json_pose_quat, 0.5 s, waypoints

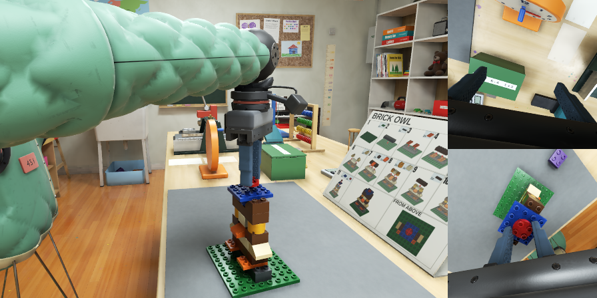R 626 -399 190, 0 0 -100, -65 -76 0, 31. L 824 251 295, 0 0 -100, 0 100 0, 110. Camera 446 -894 358, 25 94 -22, 97 -26 -1
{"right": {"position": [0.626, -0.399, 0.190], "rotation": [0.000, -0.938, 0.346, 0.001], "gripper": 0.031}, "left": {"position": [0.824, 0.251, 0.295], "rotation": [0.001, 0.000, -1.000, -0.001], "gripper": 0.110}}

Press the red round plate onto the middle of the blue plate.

{"right": {"position": [0.625, -0.397, 0.191], "rotation": [0.000, -0.938, 0.345, 0.000], "gripper": 0.000}, "left": {"rotation": [0.001, 0.000, -1.000, 0.000]}}
